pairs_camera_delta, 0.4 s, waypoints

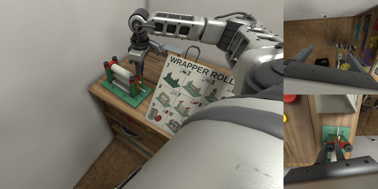R -8 -107 567, 0 63 78, -37 72 -59, 25. L -379 202 86, 0 63 78, 77 -50 41, 110. Base. Head -40 51. Camera 1342, 0 -63 -78

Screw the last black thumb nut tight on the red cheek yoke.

R: position x=+14 y=+1 z=-1 rotation rx=-0.1 ry=-0.2 rz=+0.0 grip=-1 | L: position x=+0 y=+0 z=+0 | base forward=+0 left=+0 turn_left=+0.0
